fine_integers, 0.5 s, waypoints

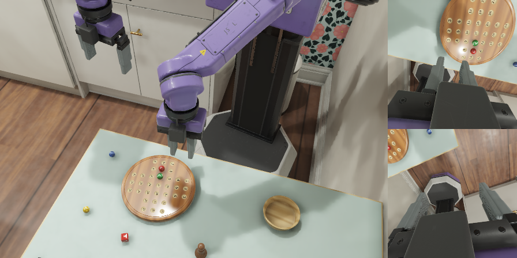R 533 -214 220, 0 0 -100, 0 -100 0, 94. L 608 29 111, 5 2 -100, 26 -96 -1, 30. Camera 1007 275 778, -55 -30 -78, -48 88 0
53328,-21357,22033,31412,-7,21,9400,60815,2887,11099,-30954,-4134,-867,3040

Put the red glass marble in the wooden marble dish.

53324,-21355,22042,31418,-6,1,9400,63066,-2127,5370,-30719,-5675,-1276,3040
